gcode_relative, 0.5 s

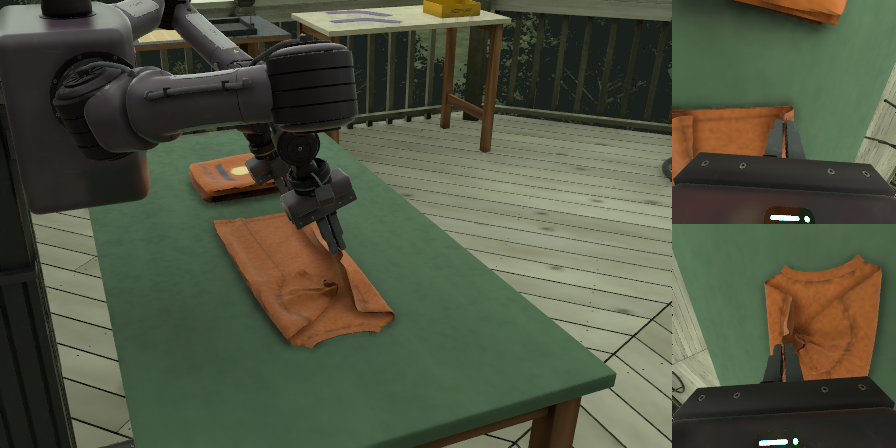R 421 -159 114, 33 1 -94, -94 -2 -33, 4. L 461 204 48, 38 0 -92, 92 2 38, 4. Base. Camera 24 -1145 664, 34 84 -43, 93 -37 0

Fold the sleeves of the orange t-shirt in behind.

T1 G91 G1 X-36.7 Y-0.8 Z-36.6 A0.1 B-5.0 C-0.1 S5.4
T2 G91 G1 X-12.8 Y-0.4 Z-11.6 A0.3 B-5.8 C0.0 S6.1
